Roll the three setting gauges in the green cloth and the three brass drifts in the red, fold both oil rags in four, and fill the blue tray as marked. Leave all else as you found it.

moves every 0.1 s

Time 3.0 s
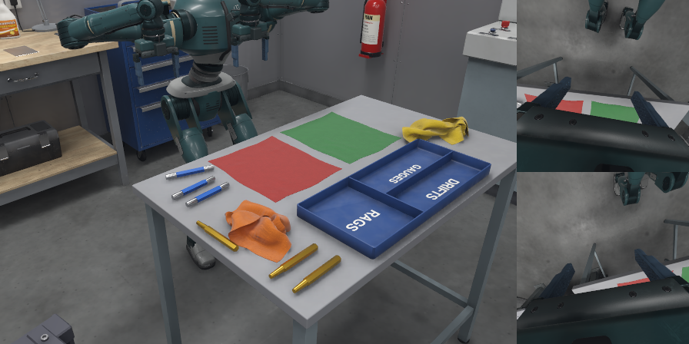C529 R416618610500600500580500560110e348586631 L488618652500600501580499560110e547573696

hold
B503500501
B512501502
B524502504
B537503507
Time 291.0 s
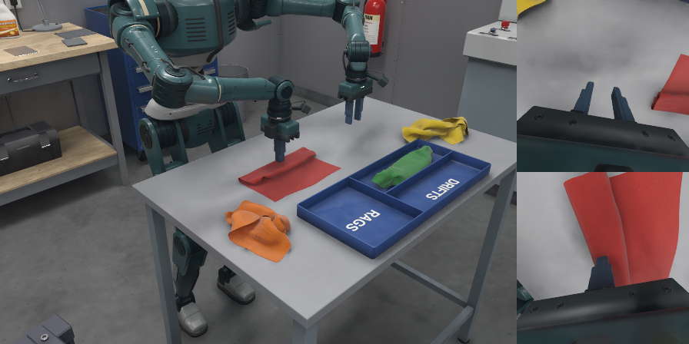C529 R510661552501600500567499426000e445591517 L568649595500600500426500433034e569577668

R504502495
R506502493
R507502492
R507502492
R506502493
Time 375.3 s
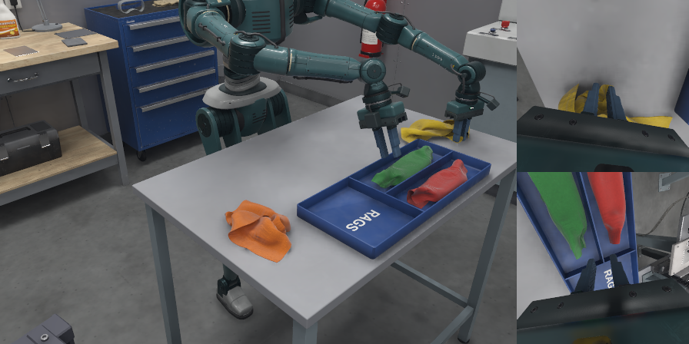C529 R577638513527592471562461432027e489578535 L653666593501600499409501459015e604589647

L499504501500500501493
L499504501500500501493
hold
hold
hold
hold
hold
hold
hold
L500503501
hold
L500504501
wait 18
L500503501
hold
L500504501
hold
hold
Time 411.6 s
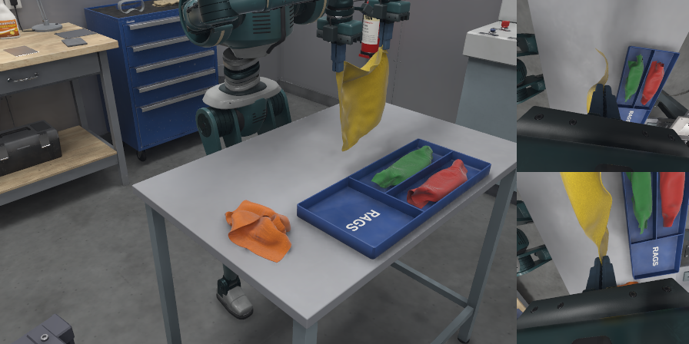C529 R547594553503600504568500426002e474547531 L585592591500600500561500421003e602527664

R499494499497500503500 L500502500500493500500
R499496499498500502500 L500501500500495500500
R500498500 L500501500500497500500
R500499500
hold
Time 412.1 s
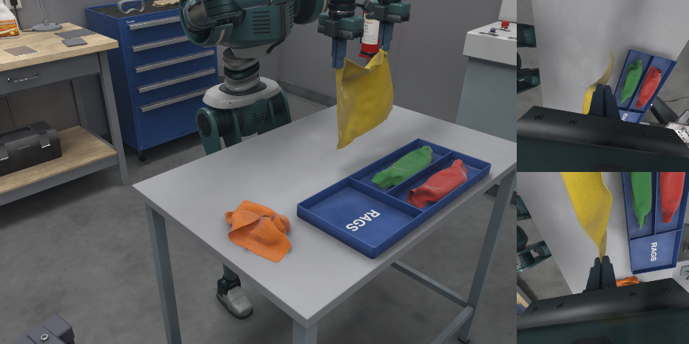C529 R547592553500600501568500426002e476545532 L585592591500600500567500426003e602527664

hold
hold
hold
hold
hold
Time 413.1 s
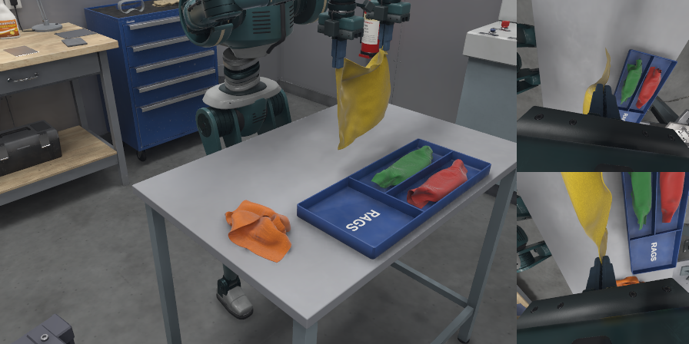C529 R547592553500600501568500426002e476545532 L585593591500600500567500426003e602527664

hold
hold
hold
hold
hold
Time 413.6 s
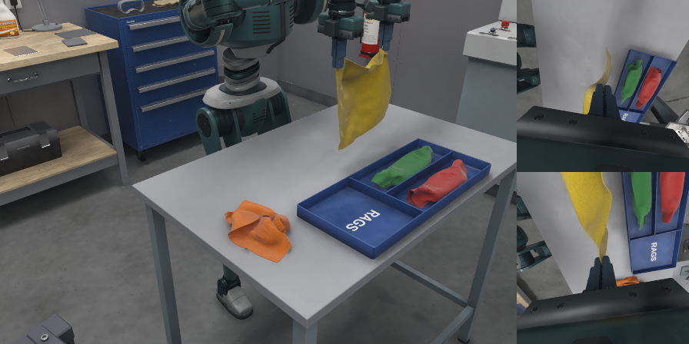C529 R547592553500600501568500426002e476545532 L585592591500600500567500426003e602527664

hold
hold
hold
hold
hold
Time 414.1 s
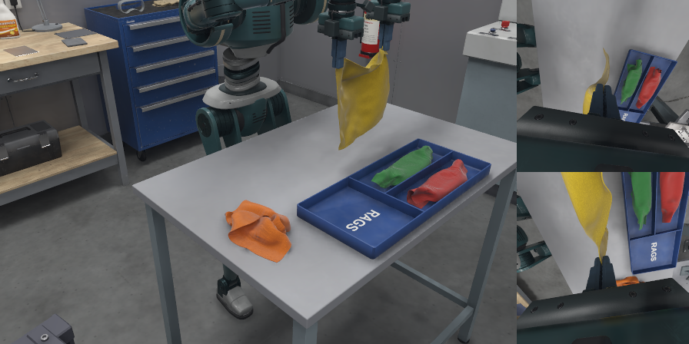C529 R547592553500600501568500426002e476545532 L585592591500600500567500426003e602527664

hold
hold
hold
hold
hold
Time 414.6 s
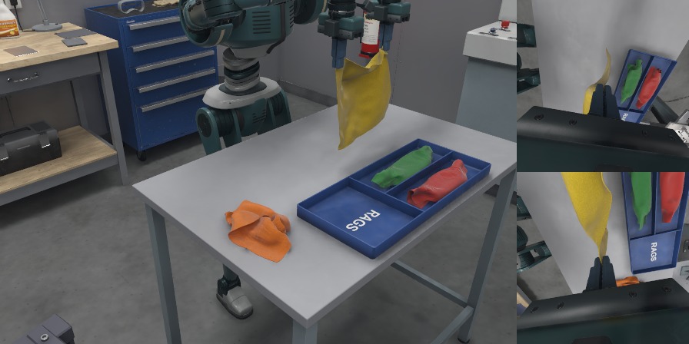C529 R547592553500600501568500426002e476545532 L585592591500600500567500426003e602527664

hold
hold
hold
hold
hold
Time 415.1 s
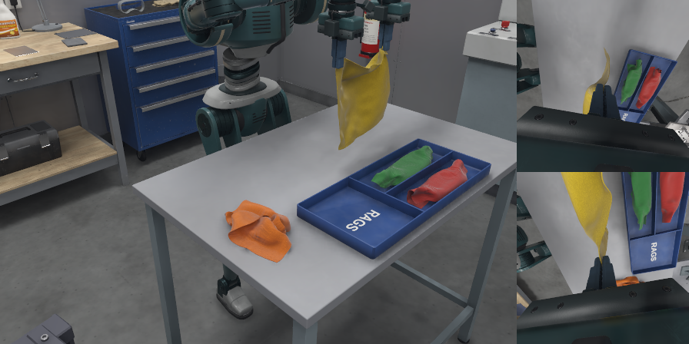C529 R547592553500600501568500426002e476545532 L585592591500600500567500426003e602527664

hold
hold
hold
hold
hold
hold
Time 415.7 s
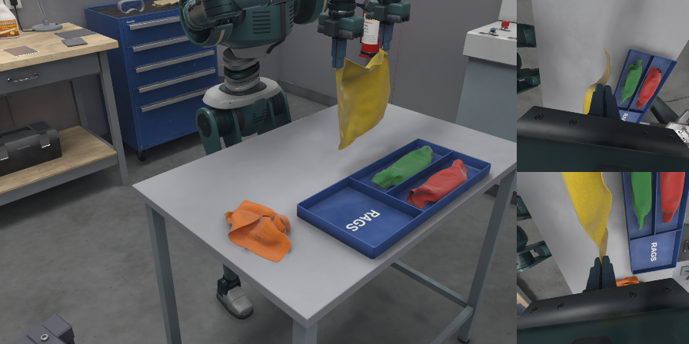C529 R547592553500600501568500426002e476545532 L585592591500600500567500426003e602527664

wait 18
L501500501
R499501500 L501501501
R499501499499500501500 L501502501
R498502498 L502502502
R498502498 L503502502
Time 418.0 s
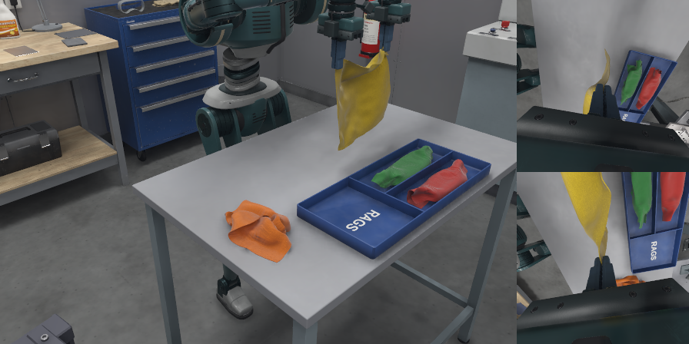C529 R546592552499600500568500426002e476545532 L586593592500600500567500426003e602527664

R498502498 L503502502500499500500
R498501498 L502502502
R498501499
R499501499 L501501501
hold
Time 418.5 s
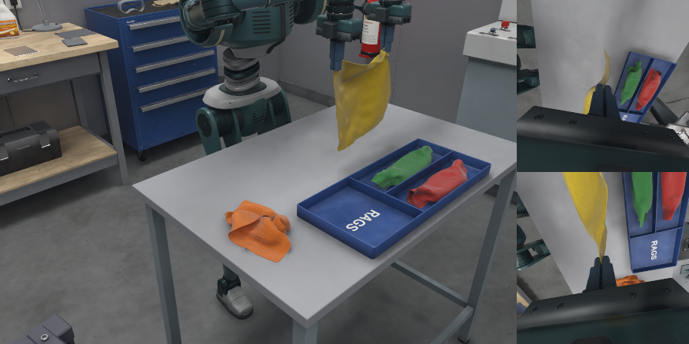C529 R545593552499600500568500426002e475546532 L587594592500600500568500426003e603528665

hold
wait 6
Le503505500
Le509516499
Le513525498
L501501501e513528497
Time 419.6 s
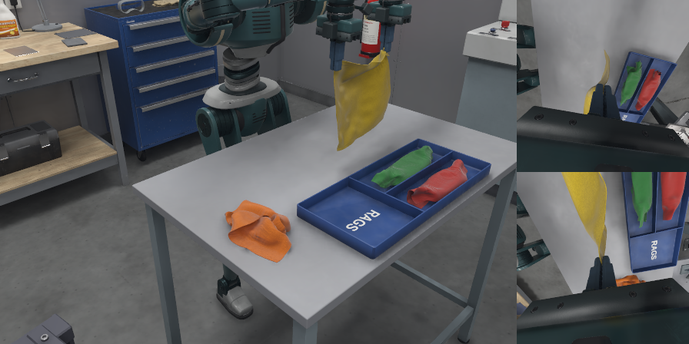C529 R545593552499600500568500426002e475546532 L587594592500600500568500426003e606534665

Le512529497
L500500501501500501500e510529495
Le508528494
Le507528494
L500501500e506529494
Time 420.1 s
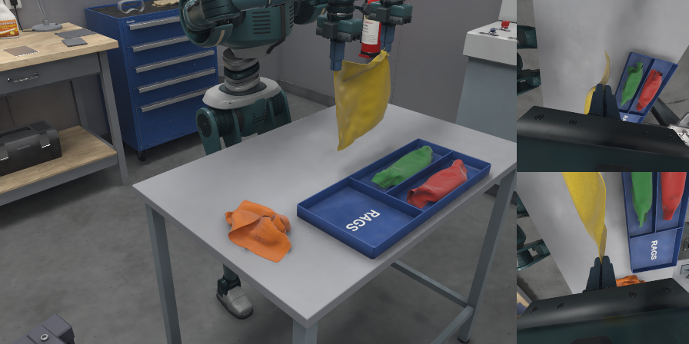C529 R545593551499600500568500426002e475546532 L587594593500600500568501426003e611548663

R499501499 L500502499e503520494
R499503496 L500504497e501512495
R498505492 L499507493e499505493
R498507488 L499510490
R497509486 L498514488
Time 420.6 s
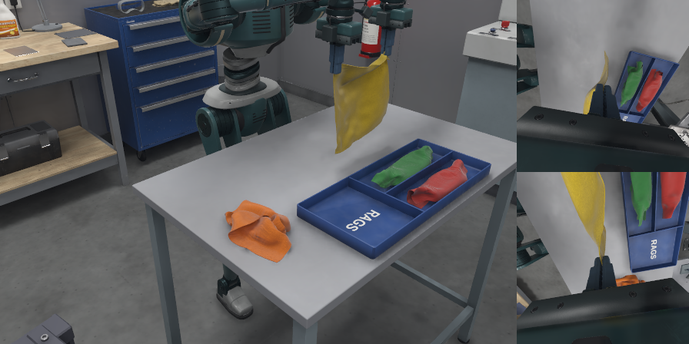C529 R545595549499600500568500426002e473547531 L587597590500600500568501426003e612555659

R496511486 L498515487
R495511487500500499500 L498515489
R495511489 L498514492
R496510493e495501499 L498513494
R498509496 L499511496
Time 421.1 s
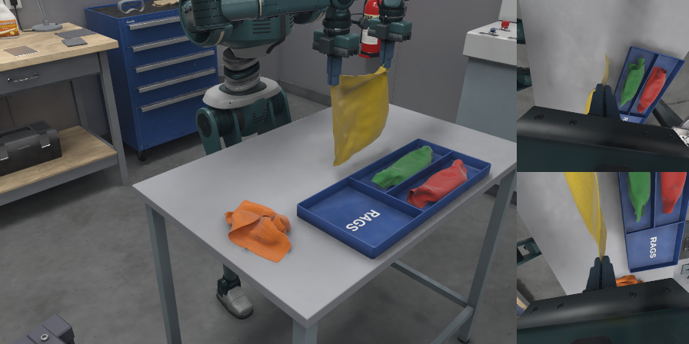C529 R543600543500600500567500426002e470550529 L586604585500600500568501426003e611558655

R498508500499500499500 L498510500499500499500
R497509503 L497509502
R495508505499500499500 L496509505499500499500
R494507507499500499500 L495508507499500499500
R493507508498500498500 L493507508498500499500
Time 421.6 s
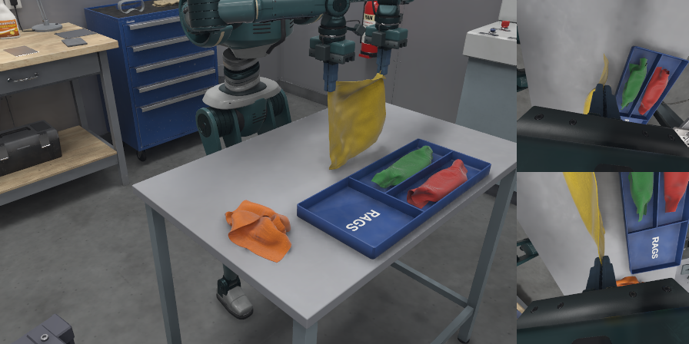C529 R541605544502600498567498426002e467551529 L584609586501600499567498426003e611560656

R493507508 L492507508498500499500
R493507508499500499500 L493507508499500498500
R493506507499500499500 L494506508499500498500
R493506507498500498500 L494505507498500499500
R493505507 L493505507498500499500
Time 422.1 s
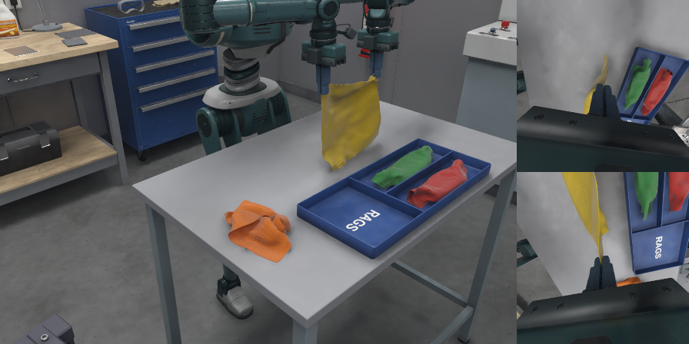C529 R537608548505600495567493426002e464552528 L580612590504600496567494426003e612562659

R493505508498500499500 L493505508499500499500
R493504508498500499500 L494505508499500498500
R493505508498500498500 L494505508498500498500
R493505508 L493505508
R493506508499500499500 L493505508499500499500
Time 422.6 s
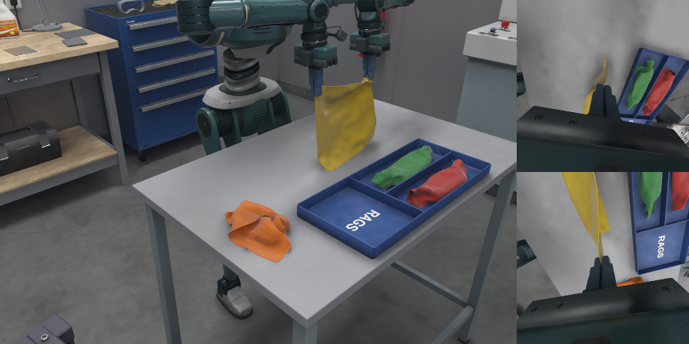C529 R533611552507599492567489427002e461553527 L577615595507600493567490426003e613563662

R493506508499500499500 L493506507499500499500
R493507507 L493508508
R493508508 L493509508e502515503
R493509508 L493510508e499541499
R493510508 L493511508e496556498
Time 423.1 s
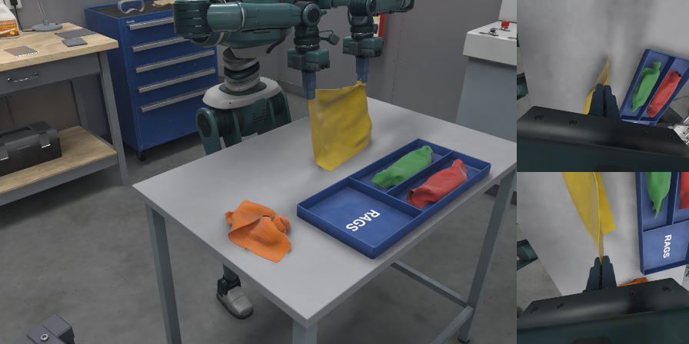C529 R530614556508599491567488427002e459554527 L573619598508599492567489426003e614571663

R493511508 L494512508e493554499
R492511508 L494511508e491543500
R492511508 L493512508e491535501
R493512508 L492512508e491529501
R493512508 L493513509e491527503
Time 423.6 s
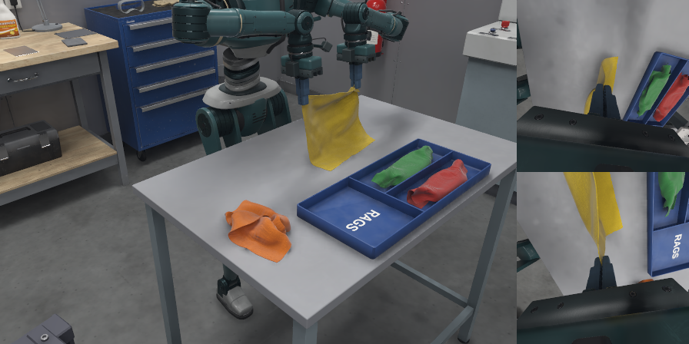C529 R526620560508599491567488427002e458557526 L569625603508599492567489426003e609593663

R492512508 L493512509e491525504
R492512508 L493512508e492521504
R493511508501500501500 L493512508501500500500e493517504
R493511509 L493512508501499501500e493515504
R493511509502500502500 L492512508502499501500e494514504
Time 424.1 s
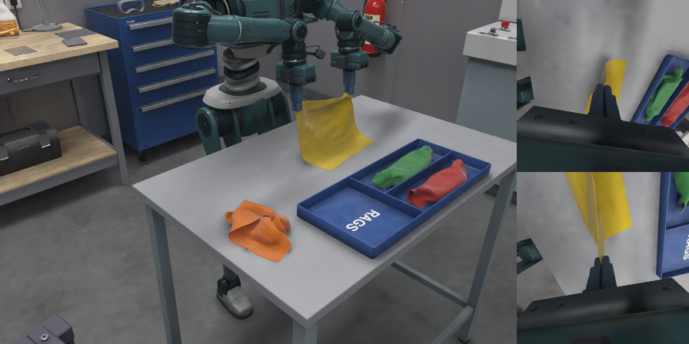C529 R522626564507599492567489426002e458559526 L565631607507599492567490427003e605603665

R492511509 L493512508502500502500e494513505
R493511508502500502500 L493511508502500502500e494512506
R493511508502500502500 L493511509502500502500e494512506
R493511508502500502500 L492511509502500502500e494511505
R492512509502500502500 L493512508502500502500e495510506
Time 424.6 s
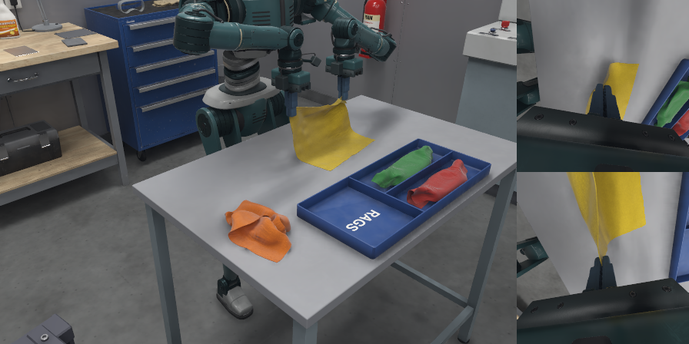C529 R518632568504600495567494426002e459563526 L561637611504600496567495426003e602610668

R492511509502500502500 L493512508502500502500e495509506
R493511508502500501500 L493512508502500502500e494509506
R494510507502500501500 L494510508502500501500
R494509506502500501500 L495508506502500501500
R495507505 L496507505
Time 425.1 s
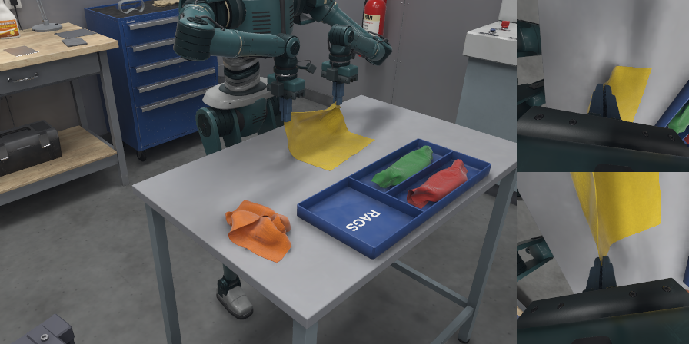C529 R515638572501600499567498426002e459566526 L558642615501600499567499426003e600614671

R497505503501500501500 L497506504501500501500
R498503502 L498504502
L499502501
hold
hold
hold
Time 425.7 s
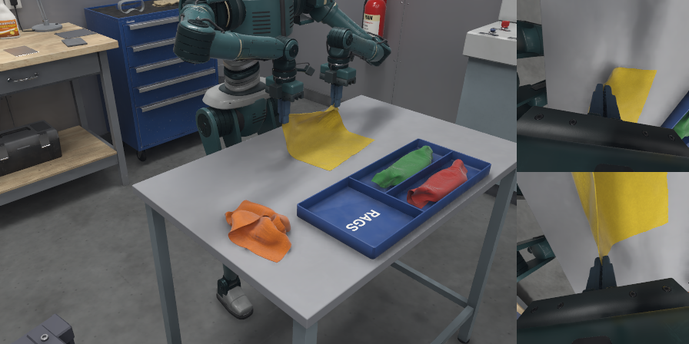C529 R514640573500600500567500426002e459567526 L557644616500600500567500426003e600614672

R502500499501499501500 L501499499
R503499497 L502499498501500501500
R506499495503499503500 L504498497
R508498493504499504500 L506498496501499501500e504493499
R511497491505499504500 L507498495501499502500e507490499
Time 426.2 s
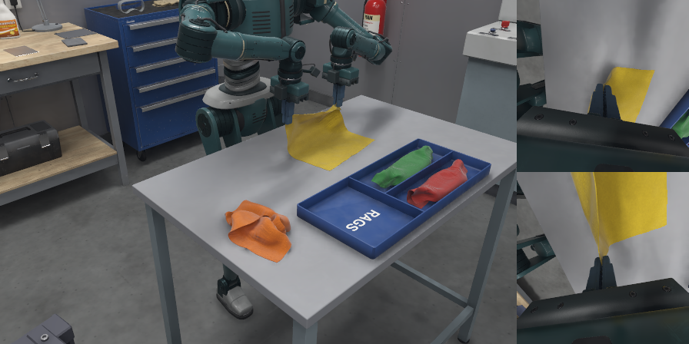C529 R516639571496600504568506427002e460567526 L559643615498600502568502426003e600613672

R512497490505498505500 L508498494502500502500e508489499
R512498490506498506500 L508498494502500502500e507490498
R512499490506498505500 L509498494502500502500e507489499
R512500490506498505500 L509499495501500502500e507489500
R511499490505498505500 L508499495501500502500e505491499
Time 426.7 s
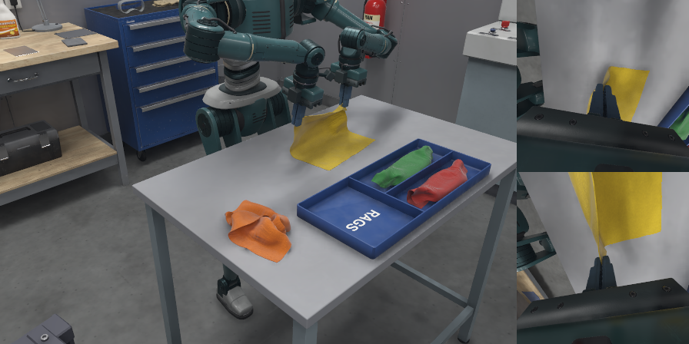C529 R523638566486598514569520431002e465567526 L563642612495600504567507426003e604607671

R511499491505498506500 L508500494502499502500e503494498
R511499491505498506500 L508500494502500502500
R511501491505498505500 L509500494501500502500
R510502491505499504500 L509501495501500502500
R511503492504499504500 L509503495502500502500
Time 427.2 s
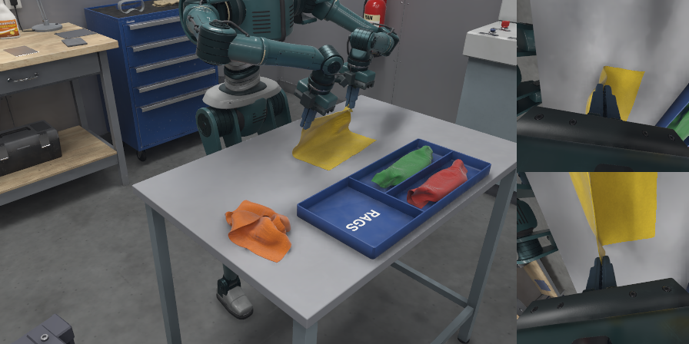C529 R528638561476594523569533435002e472569527 L568643609491599507567512427003e605605670

R511505491504498504500 L509505495
R511507492504498504500 L509506494502500501500
R510509492504499505500 L508507495502500502500
R510510492504499505500 L508509495
R510511492504498504500 L508510495501499502500
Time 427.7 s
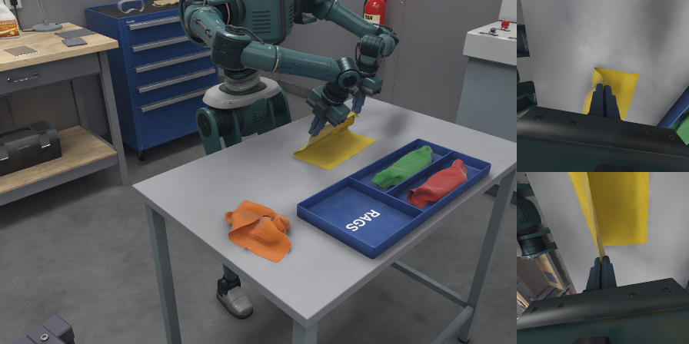C529 R534642557467590529567544440002e480573530 L572647606488599510567516427003e605605670

R510511493504498504500 L508510495501500502500
R509511493503498504500 L507509495502500502500
R508510494503498504500 L507509496
R507510495504499504500 L506509496501500501500
R506510495503499503500 L506509497501500502500
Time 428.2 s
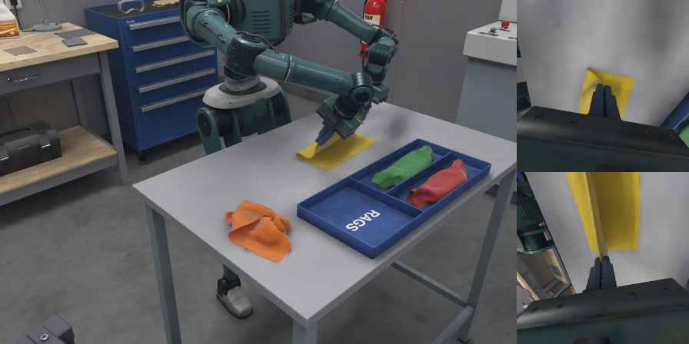C529 R538648554460585534565553445002e488578534 L576651604485598513566519428003e604606669

R505510495 L505509497
R505509495501500501500 L505508497501500501500
R505509496 L504508497501500501500
R505510496501500501500 L504509497501500501500
R505510496 L504509498501500501500
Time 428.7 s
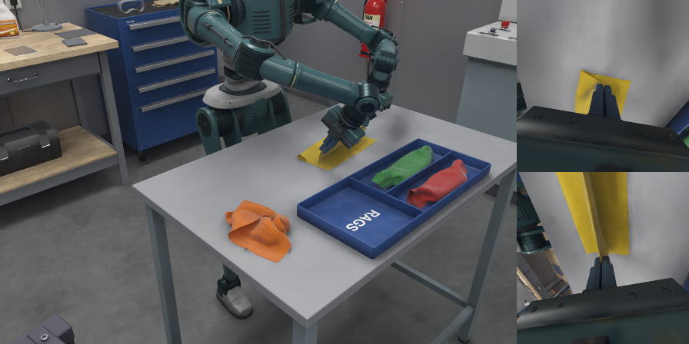C529 R540653552458584535564555447002e493582537 L578656603483597514566522428003e604607668

R504509497501500501500 L503509498501500501500
R503508498 L503508498
R502507498500500501500 L502507499501500501500
R501505498500500501500 L502505499
R501504499
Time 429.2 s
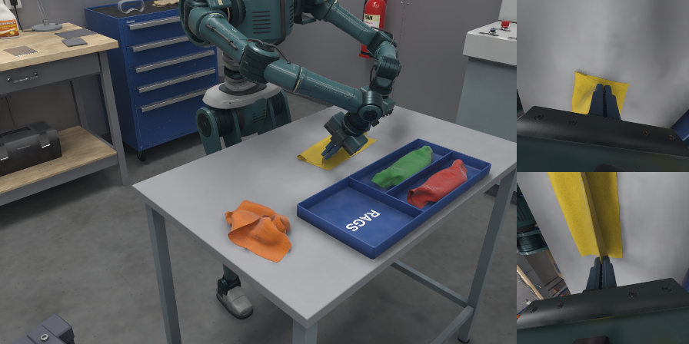C529 R542656551457583536563556447002e496585540 L580659602481597516565524428003e603608667

L500502500
R500501500
L500501500501500500500
hold
hold
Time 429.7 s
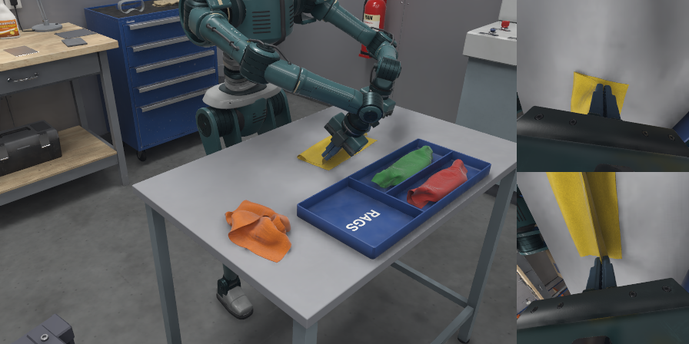C529 R542657551457583536563556447002e497585541 L580660602481597516565525428003e603608667

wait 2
R499499500 L499498501
R498497502 L498497502499500500500
R496494504499501499500 L497495504499500499500
R494492506498501498500 L496493505499500498500
R493490507497501497500 L495490506499500498500
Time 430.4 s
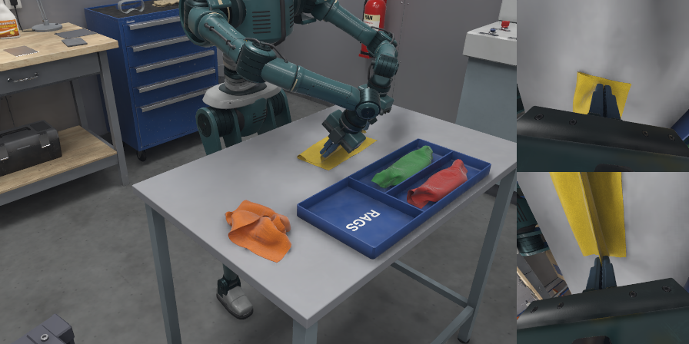C529 R540655552458584535564554446002e493583538 L578658603482597515565523428003e603608668

R492489508497501497500 L494489507498500498500
R491489509498501497500e485488490 L493490508498500498500
R491489509498502497500e486488491 L492491509499500498500
R491490509498502497500 L492492508499500498500
R491490508497501497500 L492492508498500498500
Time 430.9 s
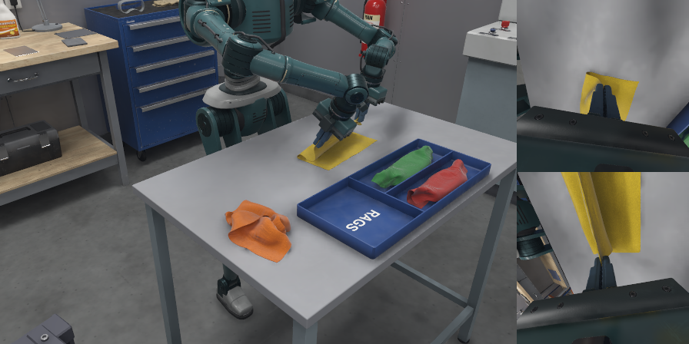C529 R536649557465588532566548441002e485577533 L575653607486598512566518427003e604607672

R490490509497501497500 L493493508498500498500
R490491509497501497500 L493494508499500498500
R490491509497501496500 L493495508499500498500
R490492509496500496500 L492495508499500498500
R490492509496500496500 L492495508498500498500
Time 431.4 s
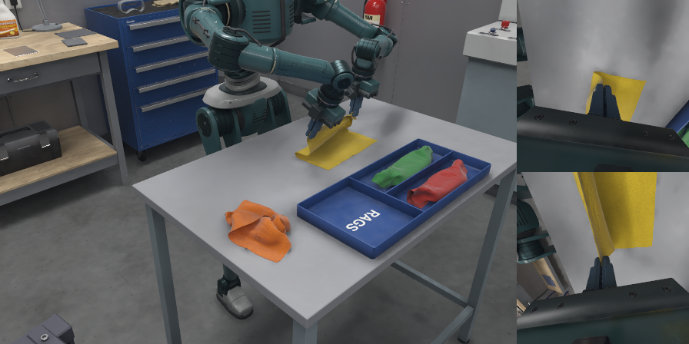C529 R531645561471592527568539438002e478573529 L571650611490599509567513427003e605607674

R490492510496500496500 L492495508
R489492510496500496500 L492495508499500499500
R489492509496500496500 L491496508499500498500
R489493509496500496500 L491497508498500498500
R489494510496500496500 L491497508498500498500
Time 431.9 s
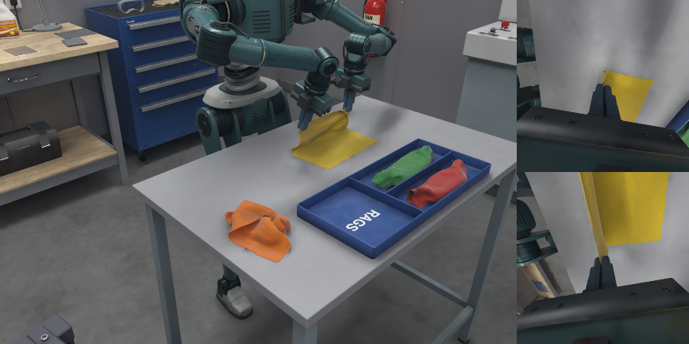C529 R525641566479596520571529435002e471569527 L566647615493600506567509426003e605607677

R490494509497500496500 L492497508
R490494509497500497500 L493498507499500499500
R492496507497500498500 L494499505499500499500
R494497506498500498500 L495499504
R496498503499500498500 L497499503500500499500
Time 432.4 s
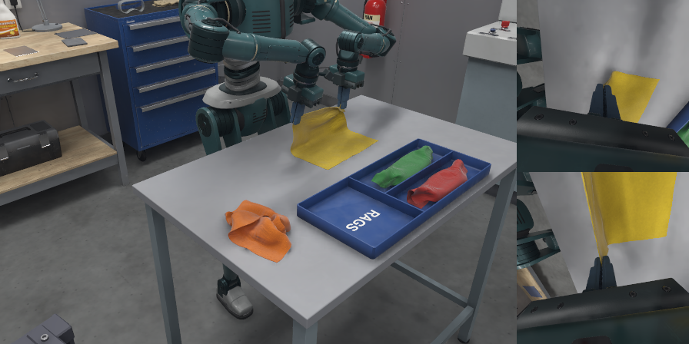C529 R521638570484598515572522434002e467567527 L562646618495600503567506426003e604607678

R497498502499500499500 L498500502
hold
hold
hold
hold
R501501499 L501501500
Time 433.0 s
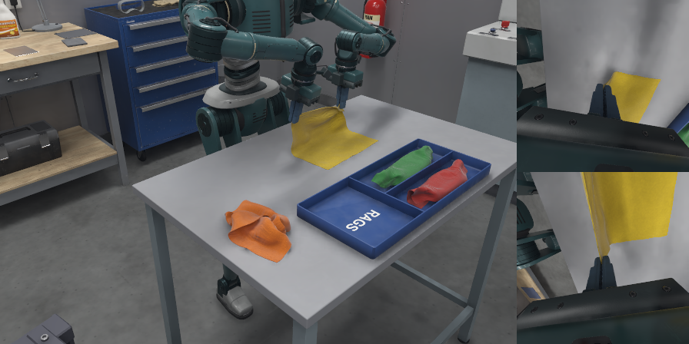C529 R520638571485598514572521434002e466567526 L562646619496600504567505426003e604608678

R502503498501500501500 L502503499
R504505496502500502500 L503505498
R506507495502501503500 L504507497
R507509494503501503500 L505509496501500501500
R508510493504500503500 L506510495
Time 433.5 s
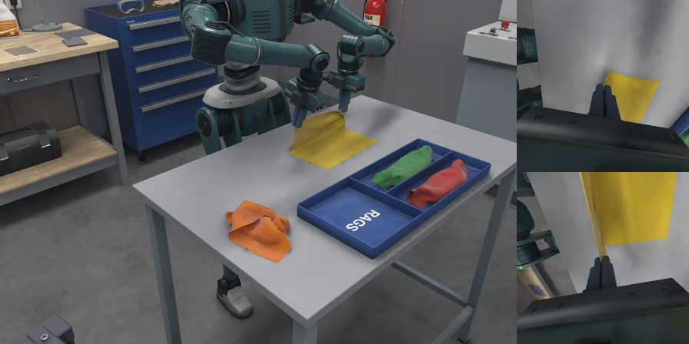C529 R523641569481596518570527434002e469569527 L564649617495600504567507426003e604608678

R509511492504500504500e511504502 L506510495501500501500
R509510492503501504500 L506509495
R509510492503501504500 L507509495501500501500
R508510492504501504500 L506508494
R508510493504501504500 L506509495501500500500
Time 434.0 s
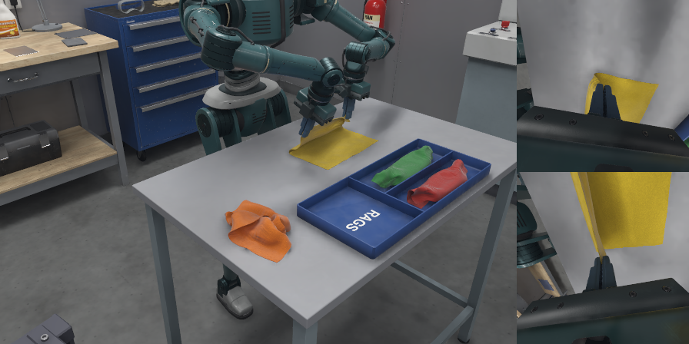C529 R527647565474593525567536435002e474572528 L567654614493600506567509426003e604609678

R508510492503500503500 L506508495501500500500
R508510493503500503500 L506507495
R508511492503500503500 L506507494501500501500
R509510492503500503500 L506507494
R508510492503500503500 L506507495
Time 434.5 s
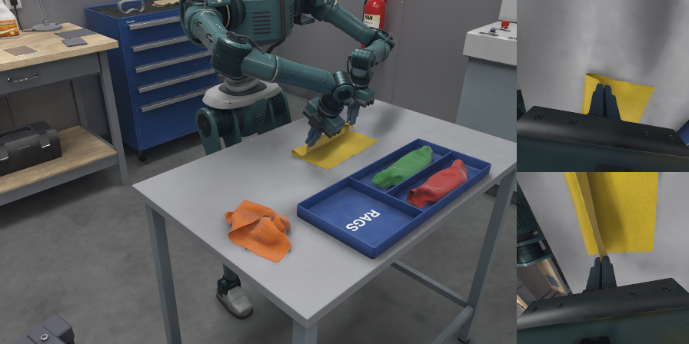C529 R532652561468590531565544438002e480577530 L570658612492599507567511426002e603610676

R508510493503500503500 L506507495
R508510493503500503500 L506506495
R508509493503500504500 L506506495501499500500
R508509493503500503500 L505505495
R507509493503500503500 L505505495500500500500
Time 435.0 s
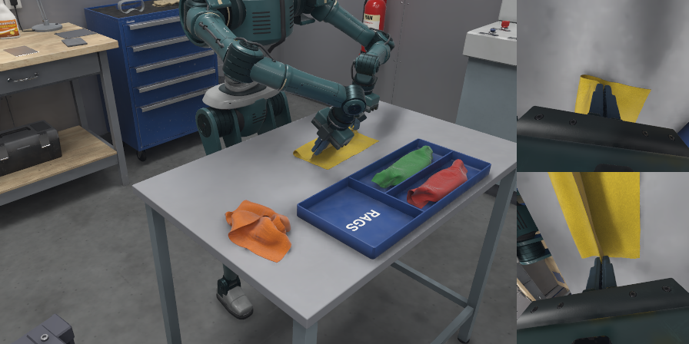C529 R536657557463586536562551441002e486582534 L573661609492599508567511427003e603611675

R507508493502500502500 L505504495
R507507493501500502500 L505504495
R507507494501500501500 L505503495499500500500
R507506494501500501500 L505503496
R506505495501500501500 L505503497499500499500
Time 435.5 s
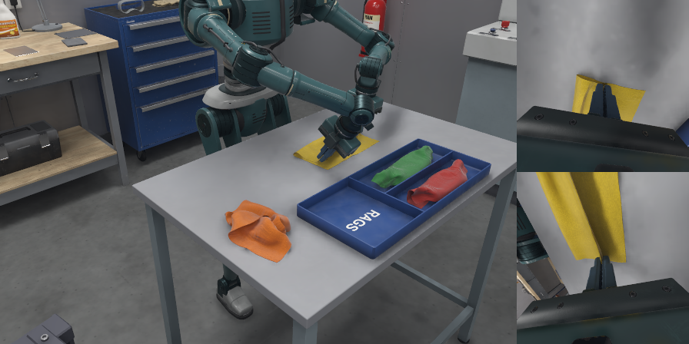C529 R539660554461584538560555442002e492586538 L575663607492599507567510426003e603611674

R504504496501500501500 L503502497
R503503496501500501500 L502501498
R503502497 L501501499
L501501499
hold
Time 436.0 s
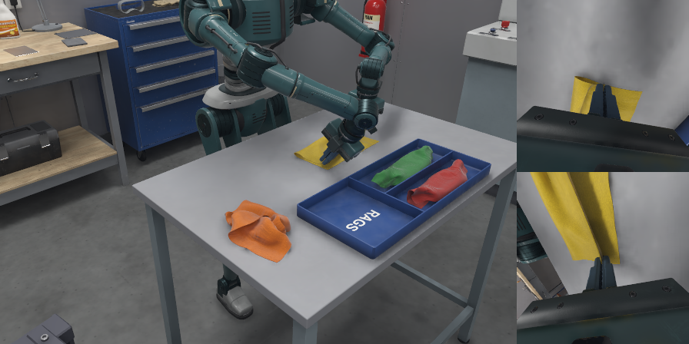C529 R541661553460583539560556443002e495587540 L576664606493600507567510426003e603611674

hold
hold
L500501500499500498500
L500503500496499496500
L500503501496499495500
hold
